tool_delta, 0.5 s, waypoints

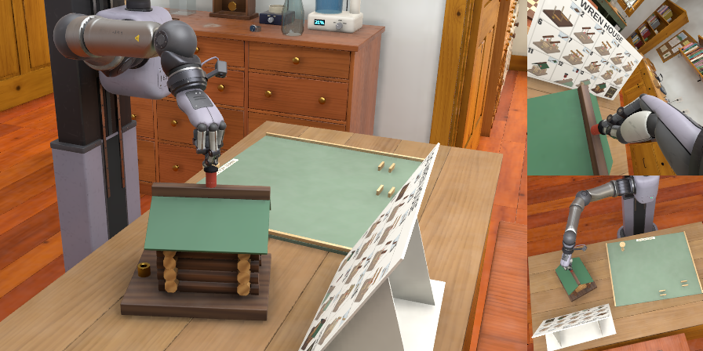R -80 400 1030, 0 100 0, 52 0 -86, 0, tips 13 34 104, 21 39 105, 5 39 105, -8 35 51. Base. Camera 643, 1 38 92, 100 -2 0

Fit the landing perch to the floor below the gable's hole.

R501500486t501509496i498498499m500498498r500499501 B500500500
